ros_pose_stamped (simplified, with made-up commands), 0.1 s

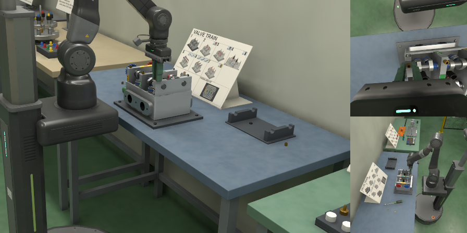R 333 -122 184, 1 1 -100, 3 100 1, 17. Base. Camera -646 -1530 695, 57 74 -36, 81 -59 5
pose: {position: {x: 0.3333, y: -0.1218, z: 0.1844}, orientation: {x: 0.017, y: 1.000, z: 0.003, w: 0.004}}
gripper: {position: 0.0170}
base: {forward: 0.0000, left: 0.0000, turn_left: 0.000}

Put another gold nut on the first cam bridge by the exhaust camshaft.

pose: {position: {x: 0.3339, y: -0.1221, z: 0.1911}, orientation: {x: 0.017, y: 1.000, z: 0.003, w: 0.004}}
base: {forward: 0.0001, left: 0.0002, turn_left: 0.000}
